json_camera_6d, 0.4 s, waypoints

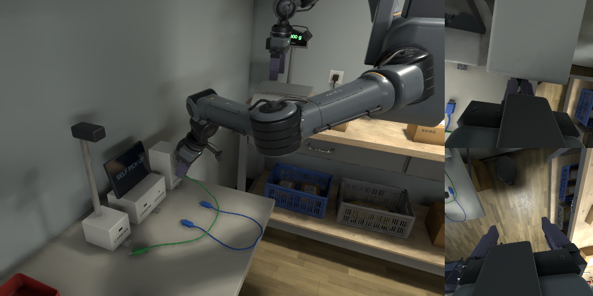R 192 -263 1063, -2 89 46, 38 -42 82, 94. L -136 81 1013, -40 73 56, 38 -42 82, 11. Base. Camera 603, 2 -89 -46
{"right": {"position": [0.192, -0.263, 1.063], "rotation": [-0.925, -0.194, 0.327, 0.380, -0.423, 0.823], "gripper": 0.094}, "left": {"position": [-0.136, 0.081, 1.013], "rotation": [-0.833, -0.542, 0.112, 0.384, -0.419, 0.823], "gripper": 0.011}, "base": [0.000, 0.000, 0.000]}

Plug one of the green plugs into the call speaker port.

{"right": {"position": [0.190, -0.264, 1.063], "rotation": [-0.925, -0.196, 0.326, 0.380, -0.422, 0.823], "gripper": 0.094}, "left": {"position": [-0.134, 0.081, 1.013], "rotation": [-0.833, -0.545, 0.100, 0.375, -0.422, 0.825], "gripper": 0.000}, "base": [0.000, 0.000, -0.001]}
